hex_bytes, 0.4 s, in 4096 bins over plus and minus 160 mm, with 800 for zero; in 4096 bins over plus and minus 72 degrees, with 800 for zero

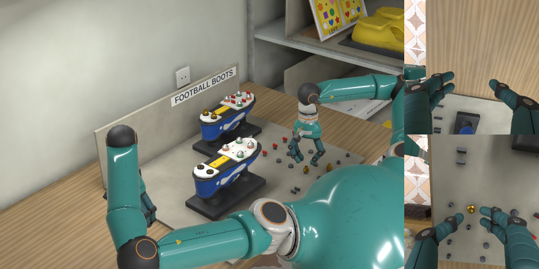R 284 1009 1548, 1 100 1, -84 0 55, 28, tips 0 -23 145, 12 22 146, -12 22 146. L -219 899 1138, 1 100 1, -82 0 58, 62, tips 0 40 145, 12 -39 146, -12 -39 147. Base. Camera 1076, -3 50 86, 100 5 0

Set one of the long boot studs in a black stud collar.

7F97FF8498038017C2C70800800800800800800800800800800800800800800800807800800800800800800800800800800800800
